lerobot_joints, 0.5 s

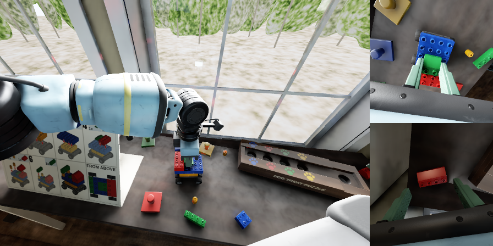R joints 138 101 -111 71 -93 88 148, 283 -762 861, -2 0 -100, -4 100 0, 81. L joints 134 -5 -109 84 108 -73 -20, 451 -96 896, -1 0 -100, -97 23 0, 30. Torso joints 380. Base. Camera 205 -21 1289, 72 -18 -67, -25 -97 0
{"right_j1.pos": 138.1, "right_j2.pos": 101.4, "right_j3.pos": -111.0, "right_j4.pos": 70.7, "right_j5.pos": -93.1, "right_j6.pos": 87.6, "right_j7.pos": 147.9, "right_grip.pos": 74, "left_j1.pos": 133.9, "left_j2.pos": -4.9, "left_j3.pos": -108.5, "left_j4.pos": 83.6, "left_j5.pos": 108.1, "left_j6.pos": -72.6, "left_j7.pos": -20.1, "left_grip.pos": 28, "t1.pos": 380.3, "forward.pos": 0.0, "left.pos": 0.0, "turn_left.pos": 0.0}

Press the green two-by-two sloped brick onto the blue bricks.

{"right_j1.pos": 138.0, "right_j2.pos": 101.0, "right_j3.pos": -111.3, "right_j4.pos": 70.3, "right_j5.pos": -92.9, "right_j6.pos": 87.5, "right_j7.pos": 147.8, "right_grip.pos": 74, "left_j1.pos": 132.1, "left_j2.pos": -5.3, "left_j3.pos": -109.5, "left_j4.pos": 83.0, "left_j5.pos": 106.8, "left_j6.pos": -71.6, "left_j7.pos": -20.1, "left_grip.pos": 0, "t1.pos": 380.0, "forward.pos": 0.2, "left.pos": 0.0, "turn_left.pos": 0.0}
